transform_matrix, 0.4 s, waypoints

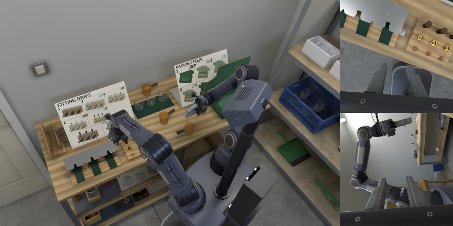R 354 -139 1147, 1 100 8, 0 8 -100, 32. L 487 228 1107, 16 0 -99, -1 -100 0, 32. Base. Camera -220 658 2323, 42 -48 -77, -71 -70 5
right matrix: 1.000 -0.002 0.007 0.354 -0.006 0.084 0.996 -0.139 -0.002 -0.996 0.084 1.147; gripper: 0.032
left matrix: 0.988 -0.012 0.157 0.487 -0.012 -1.000 -0.003 0.228 0.157 0.001 -0.988 1.107; gripper: 0.032
base: 0.000 0.000 0.000

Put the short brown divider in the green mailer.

right matrix: 1.000 -0.001 0.007 0.353 -0.006 0.084 0.996 -0.140 -0.002 -0.996 0.084 1.148
left matrix: 0.987 -0.012 0.158 0.486 -0.012 -1.000 -0.001 0.228 0.158 -0.001 -0.987 1.108
base: 0.032 0.036 -0.082
